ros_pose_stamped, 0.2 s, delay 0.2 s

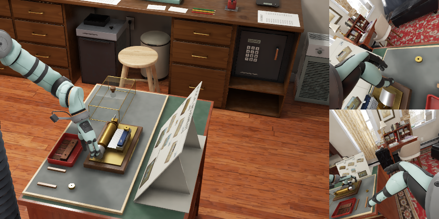R 411 -136 1079, -5 91 -41, 99 0 -10, 81, tips 13 -10 103, 18 89 104, 3 90 105. L 495 259 918, 0 0 -100, -98 18 0, 33, tips 13 -17 104, 18 -62 105, 4 -62 105. Base. Camera 1328 -485 1894, -46 67 -58, 80 59 4
right_pose: {position: {x: 0.4109, y: -0.1358, z: 1.0792}, orientation: {x: -0.612, y: -0.576, z: -0.351, w: 0.413}}
right_gripper: {position: 0.0806}
right_thumb: {thumb_x: 0.0126, thumb_y: -0.0103, thumb_z: 0.1033}
right_index: {index_x: 0.0178, index_y: 0.0890, index_z: 0.1043}
right_middle: {middle_x: 0.0034, middle_y: 0.0896, middle_z: 0.1053}
left_pose: {position: {x: 0.4945, y: 0.2589, z: 0.9177}, orientation: {x: -0.639, y: 0.769, z: 0.001, w: 0.002}}
left_gripper: {position: 0.0329}
left_thumb: {thumb_x: 0.0130, thumb_y: -0.0166, thumb_z: 0.1042}
left_index: {index_x: 0.0176, index_y: -0.0619, index_z: 0.1052}
left_middle: {middle_x: 0.0037, middle_y: -0.0622, middle_z: 0.1052}
base: {forward: 0.0000, left: 0.0000, turn_left: 0.000}

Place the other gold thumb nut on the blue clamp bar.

right_pose: {position: {x: 0.4113, y: -0.1365, z: 1.0789}, orientation: {x: -0.612, y: -0.576, z: -0.351, w: 0.413}}
left_pose: {position: {x: 0.4964, y: 0.1809, z: 0.8822}, orientation: {x: -0.827, y: 0.562, z: -0.001, w: 0.001}}
left_gripper: {position: 0.0333}
left_thumb: {thumb_x: 0.0134, thumb_y: -0.0168, thumb_z: 0.1042}
left_index: {index_x: 0.0179, index_y: -0.0621, index_z: 0.1060}
left_middle: {middle_x: 0.0037, middle_y: -0.0624, middle_z: 0.1050}
